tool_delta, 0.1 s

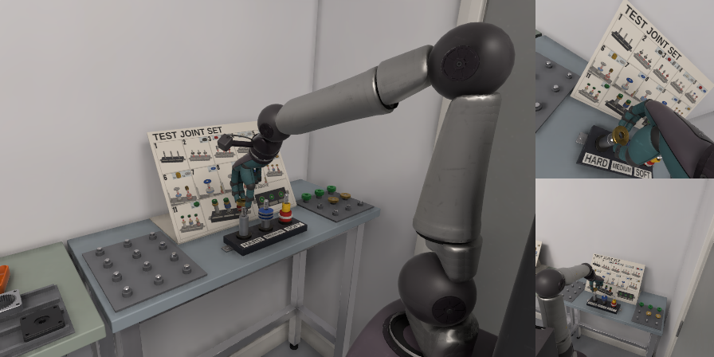R -50 321 786, -1 100 0, -49 0 87, 29, tips 16 24 125, 24 69 126, 6 68 125, -10 43 56, -22 42 51. Base. Camera 428, 1 32 95, 100 -3 0

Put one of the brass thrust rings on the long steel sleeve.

R499501503500500500485t501508499i499495499m500496499r500500499l501499501
